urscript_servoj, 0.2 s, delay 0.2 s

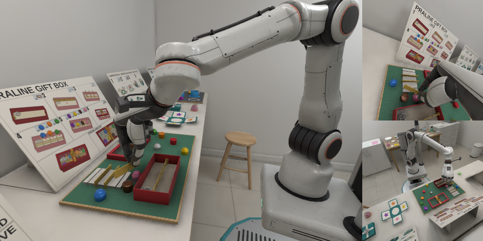R joints -44 10 102 -61 68 66, 557 314 84, 3 -2 -100, 94 -35 3, 0, tips 21 59 176, 24 75 178, 9 64 90, -14 60 80, -31 59 72. Torso joints 323. Base. Camera 280 673 358, 34 -88 -33, -93 -37 3
servoj([-0.7663, 0.1693, 1.7773, -1.0616, 1.1785, 1.1494])
rq_move(255)
set_thumb([0.021, 0.059, 0.176])
set_index([0.024, 0.075, 0.178])
set_middle([0.009, 0.064, 0.090])
set_ring([-0.014, 0.060, 0.080])
set_little([-0.031, 0.059, 0.072])
set_torso([0.323])
set_base([0.000, 0.000, 0.0000])

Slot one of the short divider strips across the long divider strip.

servoj([-0.8497, 0.2445, 1.6805, -1.1774, 1.5275, 1.3048])
set_thumb([0.025, 0.093, 0.159])
set_index([0.030, 0.041, 0.160])
set_middle([0.009, 0.064, 0.089])
set_ring([-0.014, 0.061, 0.079])
set_base([0.000, 0.000, 0.0001])
